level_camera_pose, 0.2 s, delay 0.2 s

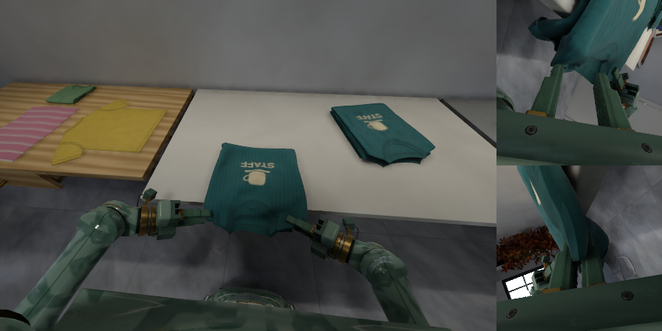R 124 480 172, -77 30 57, 23 95 -19, 6. L -128 458 177, 82 51 26, 50 -86 11, 34. Base. Camera 488, 0 78 62, 100 0 0
R531620293423530557523595481006 L468615294582551526550414511034 B500500500

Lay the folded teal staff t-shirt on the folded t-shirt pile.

R531620293423530557523595481007 L460614292583547530546412511065
